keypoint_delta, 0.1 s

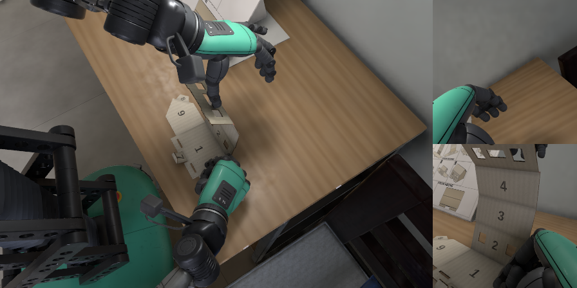R -29 647 255, -22 76 61, 66 -34 67, 0, tips 21 44 80, 18 41 122, 6 43 74, -10 40 66, -22 39 60. L 27 475 318, 16 98 -12, -87 8 -48, 79, tips 15 0 125, 21 -94 125, 4 -94 125, -12 -95 122, -38 -123 85. Base. Camera 659, -3 91 42, 100 3 0

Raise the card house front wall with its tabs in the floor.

R499508499500501498500501498t500500500i500499499m500500500r500499500l500500500 L457509474498503502506499506t500500500m500499500r500500500l500500500 B500500500
